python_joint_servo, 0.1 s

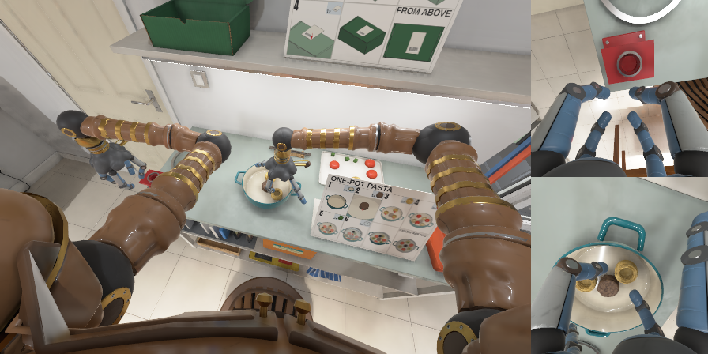R joints 22 82 -107 102 78 -75 -61, 598 25 89, 1 0 -100, -81 58 0, 62, tips 0 -41 179, 143 0 161, 0 41 179, -145 0 158. L joints -6 67 86 108 -69 -101 21, 475 649 170, 0 0 -100, 50 -87 0, 54, tips 0 37 179, 36 0 179, 0 -36 179, -36 0 179. Torso joints 444. Base. Camera 110 13 819, 58 9 -81, 15 -99 0
right.servo_j([0.377, 1.434, -1.872, 1.787, 1.355, -1.305, -1.060])
right.gripper.move(0.062)
right.move_thumb(0.000, -0.041, 0.179)
right.move_index(0.143, 0.000, 0.161)
right.move_middle(0.000, 0.041, 0.179)
right.move_ring(-0.145, 0.000, 0.158)
left.servo_j([-0.105, 1.177, 1.494, 1.885, -1.212, -1.758, 0.364])
left.gripper.move(0.054)
left.move_thumb(0.000, 0.037, 0.179)
left.move_index(0.036, 0.000, 0.179)
left.move_middle(0.000, -0.036, 0.179)
left.move_ring(-0.036, 0.000, 0.179)
torso.move(0.444)
base.move(0.000, 0.000, 0.000)

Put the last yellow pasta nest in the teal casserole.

right.servo_j([0.386, 1.459, -1.838, 1.699, 1.414, -1.314, -1.148])
right.gripper.move(0.063)
right.move_thumb(0.000, -0.042, 0.179)
right.move_index(0.147, 0.000, 0.156)
right.move_middle(0.000, 0.042, 0.179)
right.move_ring(-0.146, 0.000, 0.158)
left.servo_j([-0.105, 1.178, 1.493, 1.884, -1.213, -1.758, 0.365])
left.move_thumb(0.000, 0.037, 0.178)
left.move_index(0.037, 0.000, 0.178)
left.move_middle(0.000, -0.037, 0.178)
left.move_ring(-0.037, 0.000, 0.178)
torso.move(0.443)
